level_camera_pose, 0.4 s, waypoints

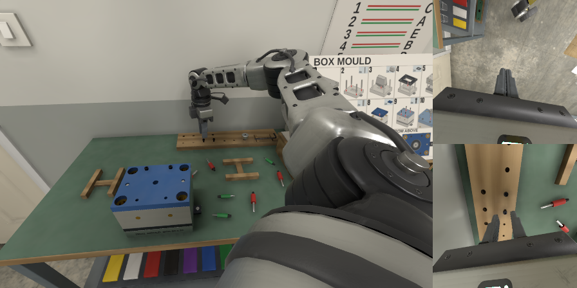R -52 379 589, 0 100 0, 36 0 -93, 25. L -392 222 -123, -1 100 1, 16 1 -99, 0. Base. Head -54 36. Camera 444, 0 59 80, 100 0 0
R487595397500600500536500407025 L402556219499600501516501401000 B500500500 E500500

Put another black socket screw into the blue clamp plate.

R487600397 L402556219499600501516501401005
